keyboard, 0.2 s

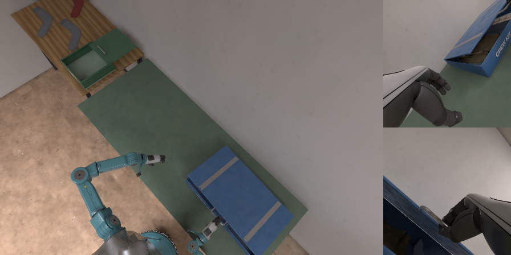R 238 1637 123, 63 55 55, 42 -84 35, 0, tips 15 40 124, 21 47 124, 4 46 122. L -148 1595 457, 13 99 5, -93 14 -35, 51, tips 15 -14 125, 21 -80 125, 4 -79 125. Base. Camera 1827, 4 91 41, 100 -4 0

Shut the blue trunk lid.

R> f13 w1
